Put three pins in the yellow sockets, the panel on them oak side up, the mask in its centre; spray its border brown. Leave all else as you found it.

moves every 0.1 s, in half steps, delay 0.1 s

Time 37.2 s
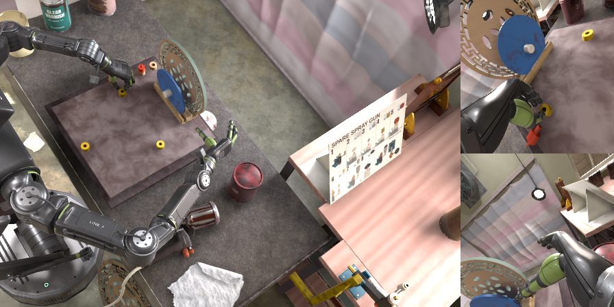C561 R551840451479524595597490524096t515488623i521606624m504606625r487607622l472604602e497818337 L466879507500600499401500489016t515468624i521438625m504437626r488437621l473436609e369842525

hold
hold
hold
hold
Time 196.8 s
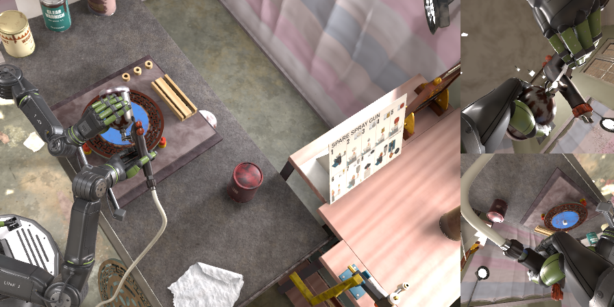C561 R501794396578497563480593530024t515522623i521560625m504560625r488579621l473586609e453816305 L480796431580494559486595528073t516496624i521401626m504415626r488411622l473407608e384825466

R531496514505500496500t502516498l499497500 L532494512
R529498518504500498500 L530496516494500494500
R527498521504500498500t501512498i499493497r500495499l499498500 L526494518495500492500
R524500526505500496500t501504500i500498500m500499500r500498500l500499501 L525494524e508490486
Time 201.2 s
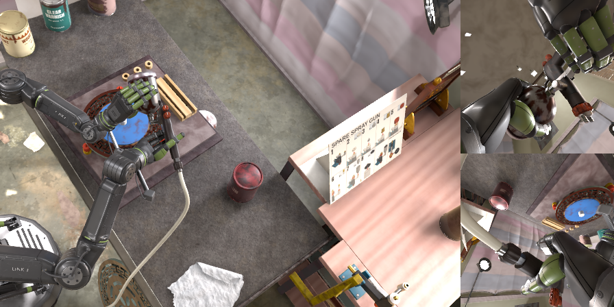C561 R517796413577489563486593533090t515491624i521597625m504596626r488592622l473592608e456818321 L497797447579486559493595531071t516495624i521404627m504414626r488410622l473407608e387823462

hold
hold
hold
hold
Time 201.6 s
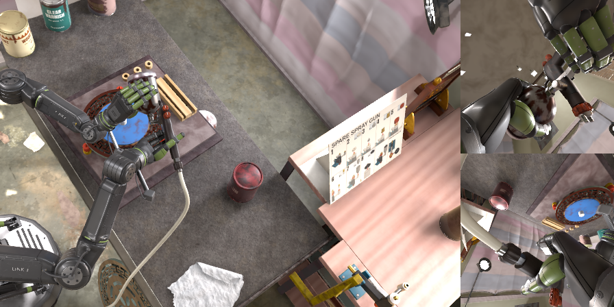C561 R517796413577489563486593533090t515491624i521597625m504596626r488592622l473592608e456818321 L497797447579486559493595531071t516495624i521404627m504414626r488410622l473407608e387823462

hold
Lt503466497
hold
hold
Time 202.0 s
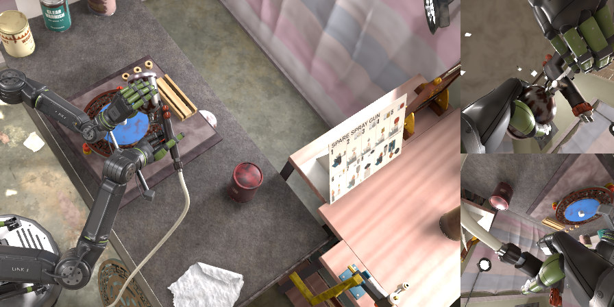C561 R517796413577489563486593533090t515491624i521597625m504596626r488592622l473592608e456818321 L497797447579486559493595531071t516495624i521404627m504414626r488410622l473407608e387823462

hold
hold
hold
hold
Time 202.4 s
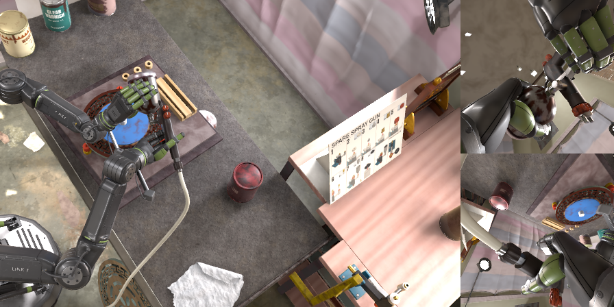C561 R517796413577489563486593533090t515491624i521597625m504596626r488592622l473592608e456818321 L497797447579486559493595531071t516495624i521404627m504414626r488410622l473407608e387823461

hold
hold
hold
hold
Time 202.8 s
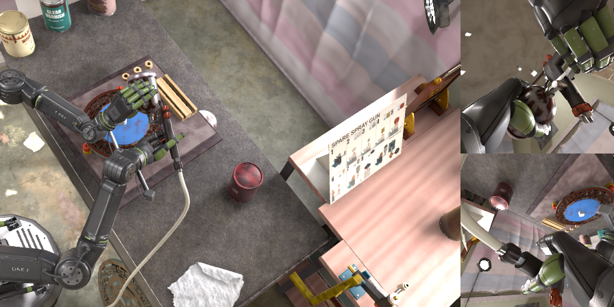C561 R517796413577489563486593534090t515491624i521597625m504596626r488592622l473592608e456818321 L497797447580486559493595531071t516495624i521404627m504413626r488410622l473407608e387823461

hold
hold
hold
hold
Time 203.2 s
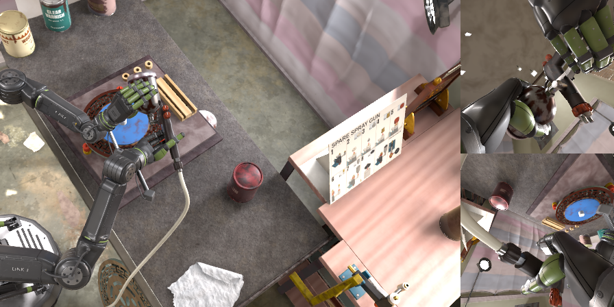C561 R517796413577489563486593534090t515491624i521597625m504596626r488592622l473592608e456818321 L497797447580486559493595531071t516495624i521404627m504413626r488410622l473407608e387823461

hold
hold
hold
hold
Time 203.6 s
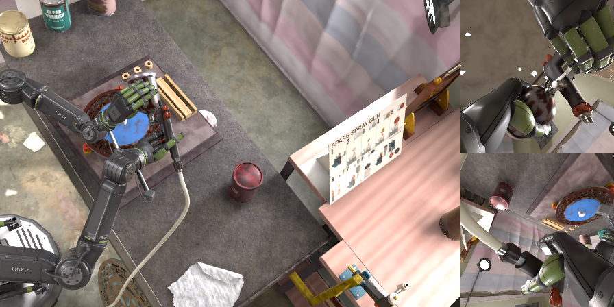C561 R517796413577489563486593534090t515491624i521597625m504596626r488592622l473592608e456818321 L497797447580486559493595531071t516495624i521404627m504413626r488409622l473407608e387823461

hold
hold
R481498489
R464500474t500501500i500501500m500502500r500502500l499502499
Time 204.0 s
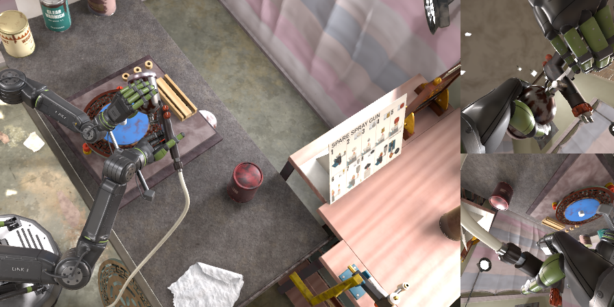C561 R517796413577489563486593534090t515491624i521597625m504596626r488592622l473592608e456818321 L497797447580486559493595531071t516495624i521404627m504413626r488409622l473407608e387823461

R448502462t500498500i500505500m500506500r500508500l499505498
R440504457t500496499i500508499m500509500r500510500l499512495
R430506449t500496499i500507499r500512500
R425506446r500507500l499509496e482506429
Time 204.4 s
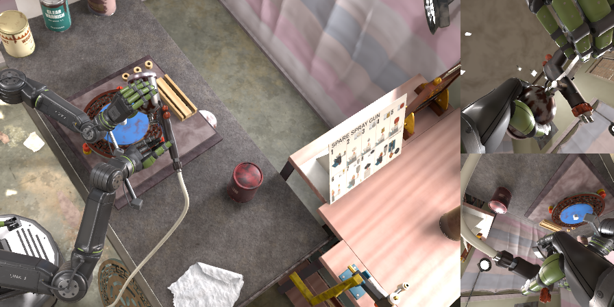C561 R508797405577488562487593534096t515490624i521603625m504602626r487599622l473596607e454820312 L497797447580486559493595531071t516495624i521404627m504413626r488409622l472407608e387823462

R429506448m500502500r500504500
R437504453
R452504467
R468500479
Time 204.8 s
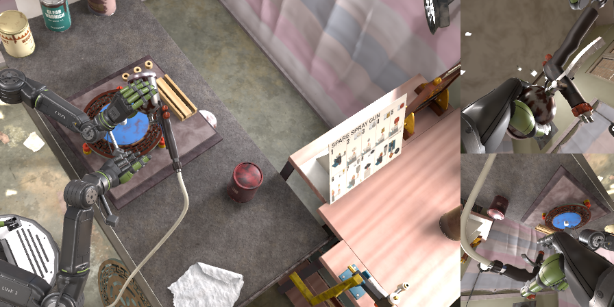C561 R494799394577488562487593534096t515488623i521604625m504606626r487607622l472604602e450821298 L497797447580486559493595531071t516495624i521404627m504413626r488409622l472407608e387823462

R482500491
hold
R496496500
R496496500
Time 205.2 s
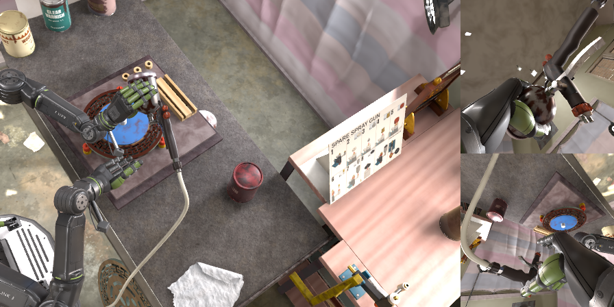C561 R490800391577488562487593534096t515488623i521604625m504607626r487607622l472604602e449821294 L497797447580487559493595531071t516495624i521404627m504413626r488409622l472407608e387823462

hold
hold
Lt505465496i501506501r498504500l499503501
B501500499
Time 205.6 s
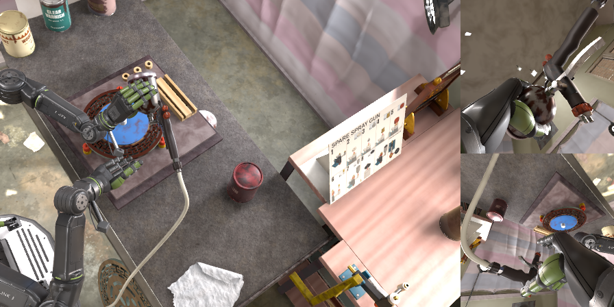C561 R490800391577488562487593534096t515488623i521604625m504607626r487607622l472604602e449821294 L497797447580487559493595531071t516495624i521404627m504413626r488409622l472407608e387823462

B503502492
B508505481
B513508468
B519511456
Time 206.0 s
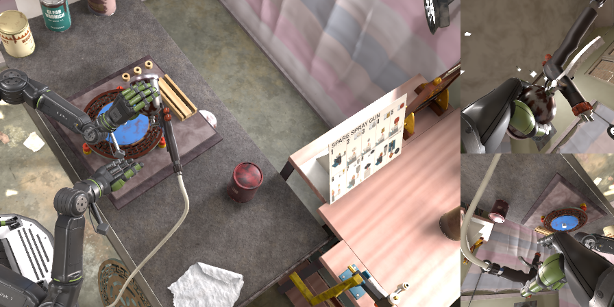C561 R491799388579488560488593534096t515488623i521604625m504607626r487607622l472604602e448821293 L499796444581486557494595531070t517494624i521405627m504413626r487409622l472407608e390823462

Lt503466497r500505500l500503501 B523513446
B527515437
B529516431
B531517426
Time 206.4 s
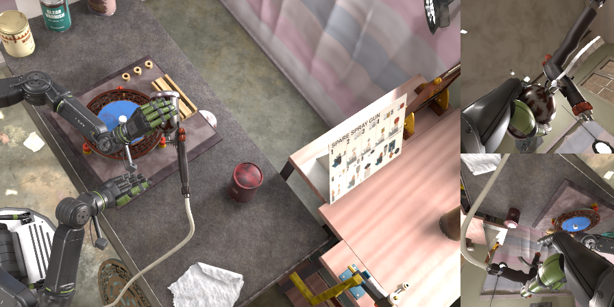C561 R499800374587489548493593535096t515488623i521604625m504607626r487607622l472604602e441821287 L515797428589487544499595531070t517495624i521405627m504413626r488409622l473407608e410823462

B533517423
B534518421
B533518423
B531517426
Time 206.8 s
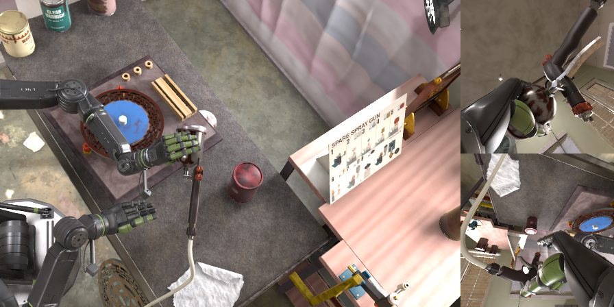C561 R504800351596488527501593536096t515488623i521604625m504607626r487607622l472604602e428821279 L533797400596487523506595531070t517495624i522405627m504413626r488409622l473407608e438823457

B529515432
L492492502494500498500t502466497i499505501 B527514437
B523513446
B518510457
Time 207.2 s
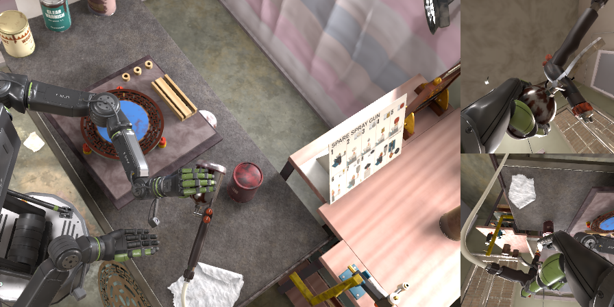C561 R505800329599489506509593535096t515488623i521604625m504607626r487607622l472604602e415821274 L543797371599486502512595529070t516495624i522405627m504413626r488409622l473407608e462823446

B513508468
B508505480
B503502491
hold
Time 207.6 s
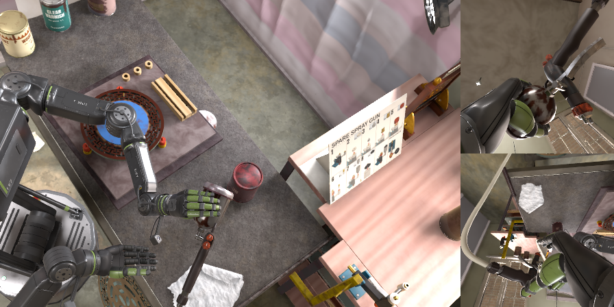C561 R504800319599489496512593534096t515488623i521604625m504607626r487607622l472604602e409821273 L546797356599486492516595528071t515495624i521405627m504413626r488409622l473407608e473823440

hold
hold
L501494504494500503500
hold
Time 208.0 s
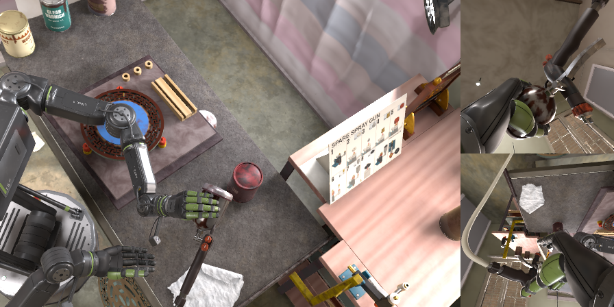C561 R503800318599488496512593534096t515488623i521604625m504607626r487607622l472604602e409821273 L546796356599486492516595527071t515495624i521405627m504413626r488409622l473407608e473823439

hold
Lt504465497i500505501l499504501
L494492503
hold
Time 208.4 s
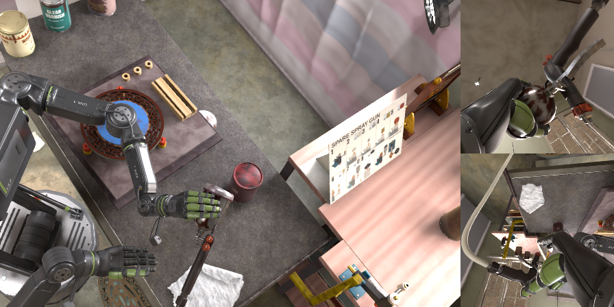C561 R504800318599489496512593534096t515488623i521604625m504607626r487607622l472604602e409821273 L546797356599486492515595528071t515495624i521405627m504413626r488409622l473407608e473823439

hold
hold
hold
L497494505
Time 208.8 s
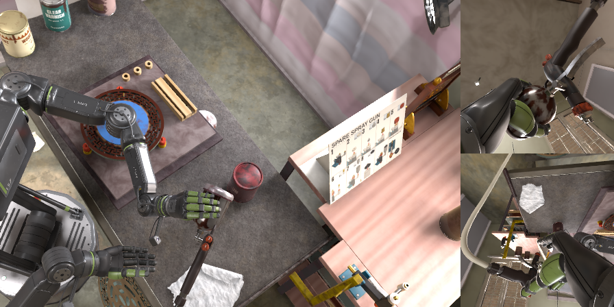C561 R504800318599488496512593534096t515488623i521604625m504607626r487607622l472604602e409821273 L546797356599486492515595528071t516495624i521405627m504414626r488410622l472407608e473823439

hold
hold
hold
hold
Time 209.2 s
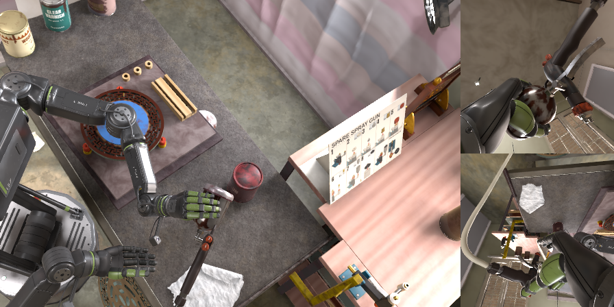C561 R504800318599488496512593534096t515488623i521604625m504607626r487607622l472604602e409821273 L546797356599486491515595528071t516495624i521405627m504414626r488410622l472407608e473823439

hold
hold
hold
hold
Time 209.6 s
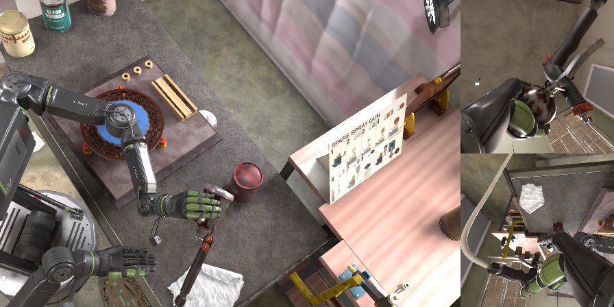C561 R504800318599488496512593534096t515488623i521604625m504607626r487607622l472604602e409821273 L546797356599486492515595528071t516495624i521405627m504414626r488410622l472407608e473823439

hold
hold
hold
hold
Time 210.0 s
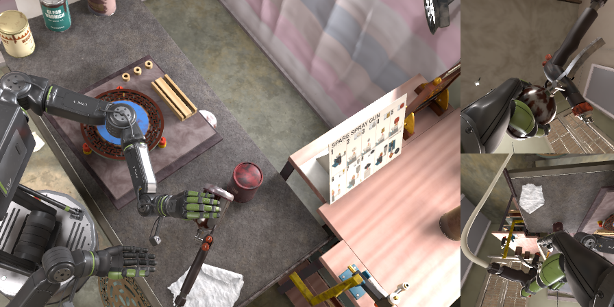C561 R504800318599488496512593534096t515488623i521604625m504607626r487607622l472604602e409821273 L546797356599486492515595528071t516495624i521405627m504414626r488410622l472407608e473823439

hold
hold
hold
hold
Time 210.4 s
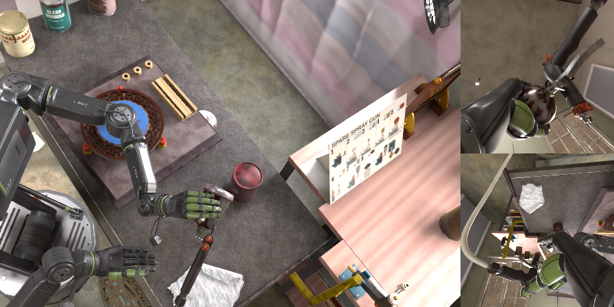C561 R504800318599488496512593534096t515488623i521604625m504607626r487607622l472604602e409821273 L546797356599486492515595528071t516495624i521405627m504414626r488410622l472407608e473823439

hold
hold
hold
hold
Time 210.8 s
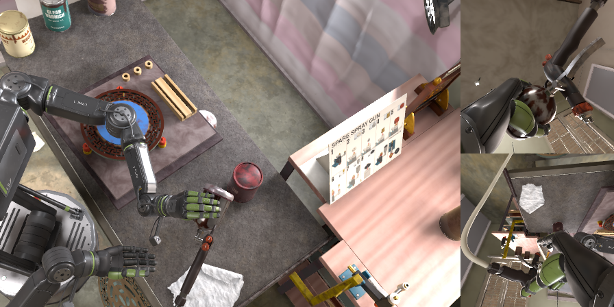C561 R504800318599488496512593534096t515488623i521604625m504607626r487607622l472604602e409821273 L546797356599486492515595528071t516495624i521405627m504414626r488410622l472407608e473823439

hold
L497494505t502465497r501505500
L490500510501498504500
L481506520507496507500
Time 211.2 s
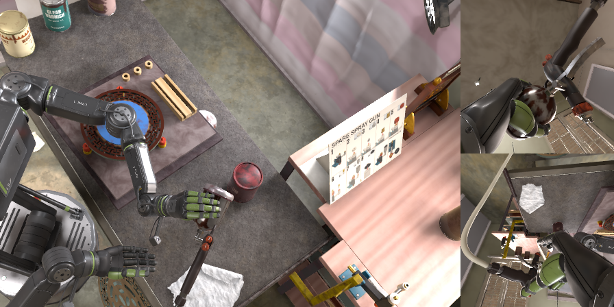C561 R504800318599488496512593534096t515488623i521604625m504607626r487607622l472604602e409821273 L546797356599486491515595528071t516495624i521405627m504414626r488410622l472407608e473823440

L473514527516494511500
L465518533521492512500
L461522534525492514500
L459522532527492513500e501484551
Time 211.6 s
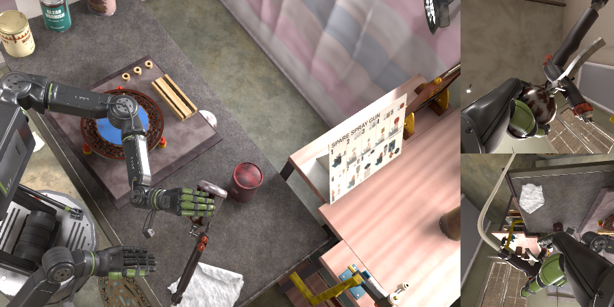C561 R504800318599488496512593534096t515488623i521604625m504607626r487607622l472604602e409821273 L541801360600493494508591542071t516495624i521405627m504414626r488410622l473407608e474823449

L461522530527492515500
L460522528527490515500
L462524527527490513500
L464524525527490513500
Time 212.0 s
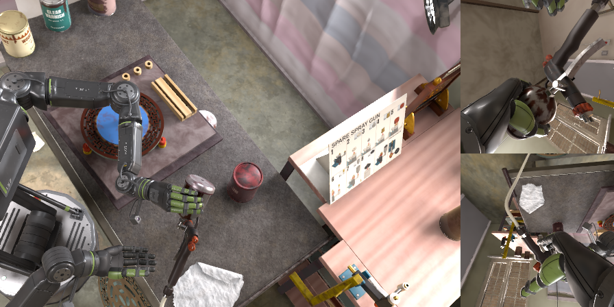C561 R504800318599488496512593534096t515488623i521604625m504607626r487607622l472604602e409821273 L533808367600504500497578563071t516495624i522405627m504414626r488410622l473407608e475819459

L464522523527492515500e499472518
L463522521527492515500
L465524519527490515500
L466526516529490515500
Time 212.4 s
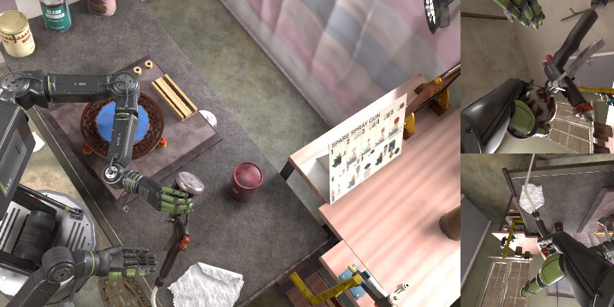C561 R504800318599488496512593534096t515488623i521604625m504607626r487607622l472604602e409821273 L526814372599512508486560579071t517495624i522405627m504413626r488410622l473407608e474814464

L468524514529492513500
L470528512527492515500
L474534511527490515500
L476544511528492517500t498466496m499510499r500504500e501486482
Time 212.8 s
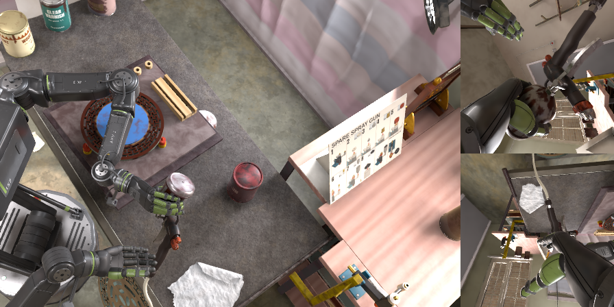C561 R504800318599488496512593534096t515488623i521604625m504607626r487607622l472604602e409821273 L519822375596518519476537590071t518494624i522404627m504413626r488410622l473408608e474810464

L486560513524492522500
L497572515520494523500
L513584516511496524500
L528588517498498525500t496467496l500503501e501538508
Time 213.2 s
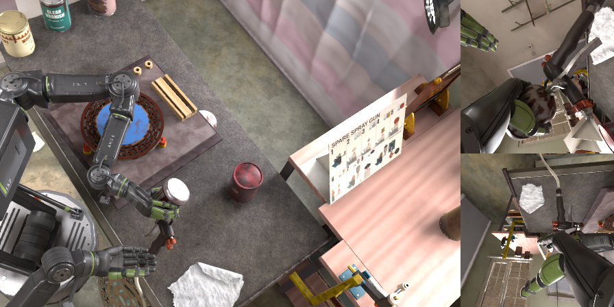C561 R504800318599488496512593534096t515488623i521604625m504607626r487607622l472604602e409822273 L517835377592527529467513593070t519493624i521403627m504413626r488409622l473408608e474810461

L538588519490500524500e499536514
L540586521487500527500e496538523
L543586523485500531500
L547578522484502533500
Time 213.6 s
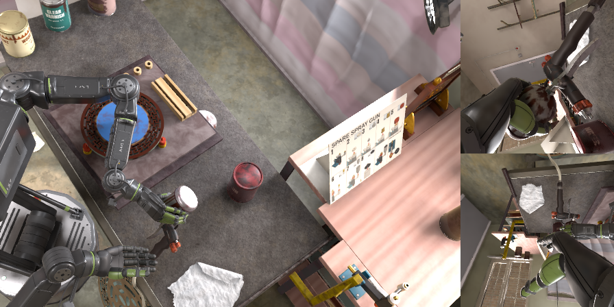C561 R504800318599489496512593534096t515488623i521604625m504607626r487607622l472605602e409822273 L524857381585543529464509593070t518493624i521403627m504413626r488409622l473407608e474818464

L547578522484502533500
L546574520484500533500t495468496m500511498l500504501
L542570521484500533500
L536566518486502533500e501508494
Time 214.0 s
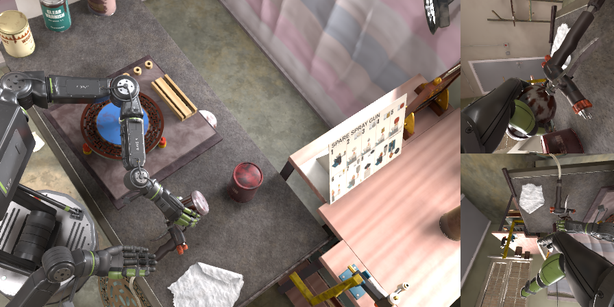C561 R504800318599488496512593534096t515488623i521604625m504607626r487607622l472604602e409821273 L534875384572565524462509592070t518493624i521403627m504413626r488409622l473407608e473825468

L529560515485502531500e503506485
L525554512487502529500
L521554512489500526500t494467496l500503501
L518548509488500525500
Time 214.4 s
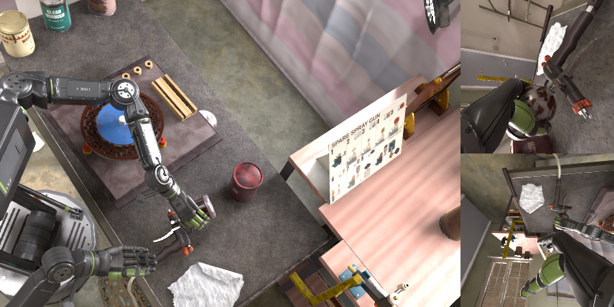C561 R504800318599488495512593534096t515488623i521604625m504607626r487607622l472604602e409821273 L541891387555582517461508592070t518493624i521403627m504413626r488409622l472408608e473828466

L514540508488500523500
L510532508491500518500
L505526507493500516500t493467496l501504501
L503522506494500513500
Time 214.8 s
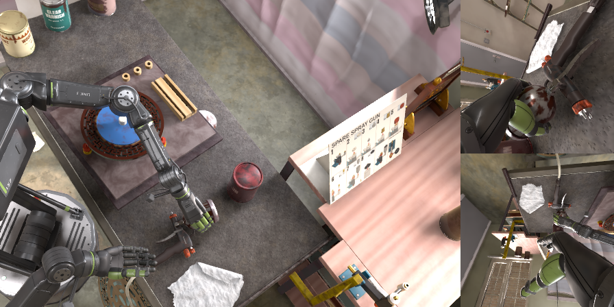C561 R504800318599489495512593534096t515488623i521604625m504607626r487607622l472604602e409821273 L544902388541591511459507591070t518493624i521403627m504413626r488409622l472407608e473829461

L501518506494500511500
L499514504494502509500
L498506502
hold
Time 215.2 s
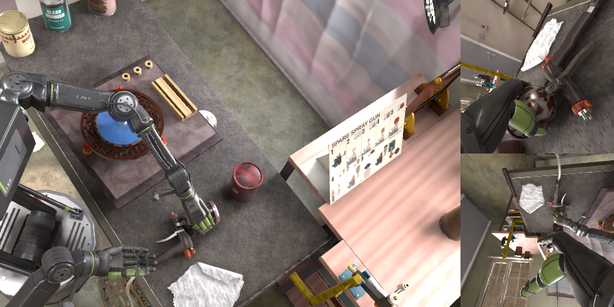C561 R504800318599488495512593534096t515488623i521604625m504607626r487607622l472604602e409821273 L546907389533594508459507591071t517494624i521403626m504413626r488409622l472407608e473833458

L494500503
L494500503498500498500
hold
hold
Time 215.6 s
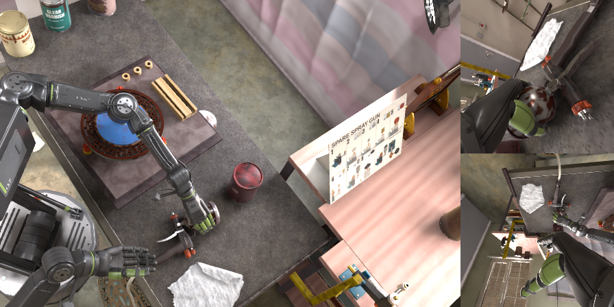C561 R504800318599488496512593534096t515488623i521604625m504607626r487607622l472604602e409821273 L546907389531595508458506591071t516494624i521403626m504413626r488409622l472407608e473833457

hold
hold
L494504503501502496500t497483500i500503501m500505500r500502500l500502501
Lt501500500i500501500m500501500r500500501l500499500
